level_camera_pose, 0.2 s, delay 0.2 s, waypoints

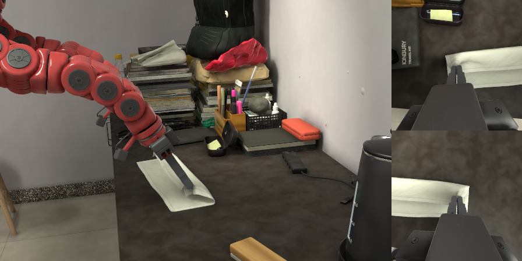R -41 424 1029, 47 87 16, 32 1 -95, 2. L -133 424 1303, 47 87 16, 31 0 -95, 2. Camera 474, -1 28 96, 100 5 0
R490606507547587516532501405002 L467606576547587516531500405002

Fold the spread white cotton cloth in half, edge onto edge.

R485608505547587515531500405006 L462608573547587516531500405002
